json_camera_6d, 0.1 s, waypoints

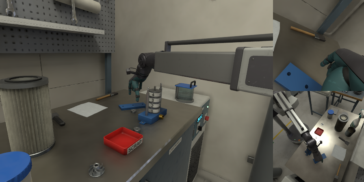R -17 27 860, -6 97 26, -38 -26 89, 61, tips 15 -8 122, 15 101 119, 6 36 87, -8 31 78, -18 32 70. Base. Camera 319, 4 -96 -26
{"arm": {"position": [-0.017, 0.027, 0.860], "rotation": [-0.923, 0.046, -0.383, -0.381, -0.258, 0.888], "gripper": 0.061, "thumb": [0.015, -0.008, 0.122], "index": [0.015, 0.101, 0.119], "middle": [0.006, 0.036, 0.087], "ring": [-0.008, 0.031, 0.078], "little": [-0.018, 0.032, 0.070]}, "base": [0.000, 0.000, 0.000]}

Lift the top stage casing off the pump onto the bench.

{"arm": {"position": [0.005, -0.025, 0.825], "rotation": [-0.956, -0.127, -0.266, -0.216, -0.312, 0.925], "gripper": 0.044, "thumb": [0.015, 0.007, 0.122], "index": [0.015, 0.093, 0.122], "middle": [0.006, 0.036, 0.086], "ring": [-0.008, 0.031, 0.078], "little": [-0.018, 0.033, 0.071]}, "base": [0.000, 0.000, 0.000]}
